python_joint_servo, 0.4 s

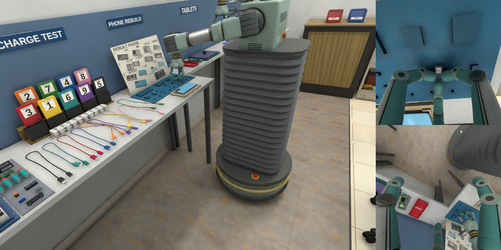R joints 107 54 -81 124 -115 128 117, 377 -247 1083, 0 0 -100, 0 100 0, 142, tips 0 -82 147, 71 41 147, -71 41 147. L joints 78 20 -95 80 -130 97 -36, 547 97 810, 0 3 -100, 38 -93 -3, 11, tips 0 15 132, 12 -7 132, -10 -6 131. Torso joints 351. Base. Camera -293 1200 1310, 49 -68 -54, -84 -54 -8
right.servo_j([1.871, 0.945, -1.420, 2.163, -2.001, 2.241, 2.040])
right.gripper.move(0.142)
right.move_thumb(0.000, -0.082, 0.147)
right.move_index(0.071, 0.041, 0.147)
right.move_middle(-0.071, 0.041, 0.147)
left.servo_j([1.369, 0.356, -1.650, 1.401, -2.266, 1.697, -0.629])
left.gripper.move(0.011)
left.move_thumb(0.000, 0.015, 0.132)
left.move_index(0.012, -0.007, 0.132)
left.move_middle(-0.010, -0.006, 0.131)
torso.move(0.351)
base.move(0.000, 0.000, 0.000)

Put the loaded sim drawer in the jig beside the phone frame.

left.servo_j([1.375, 0.358, -1.650, 1.405, -2.264, 1.701, -0.629])
left.gripper.move(0.000)
left.move_thumb(0.000, 0.013, 0.131)
left.move_index(0.009, -0.005, 0.131)
left.move_middle(-0.009, -0.005, 0.130)
